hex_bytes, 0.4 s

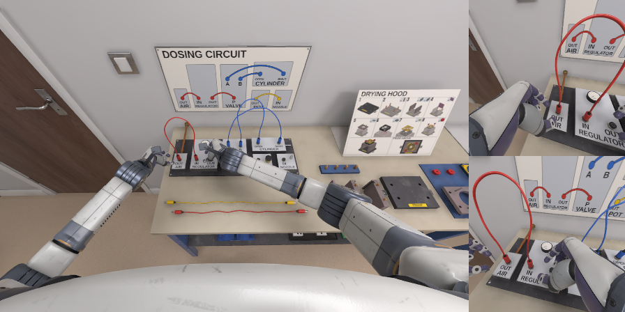R -116 653 459, -58 81 8, 9 -3 100, 14, tips 15 27 125, 15 68 126, 6 43 74, -10 40 66, -21 39 59. L -267 655 445, 46 82 35, 56 4 -83, 14, tips 15 -27 124, 15 -68 125, 7 -44 74, -10 -41 66, -22 -40 58. Base. Head 0 55. Camera 755, 0 82 57, 100 0 0

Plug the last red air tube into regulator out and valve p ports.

5915AE4F280054E7C5DA98008008008008008008008008008008008008008008007C2A4E66380C57D92FD9E80080080080080080080080080080080080080980780C800800800800800
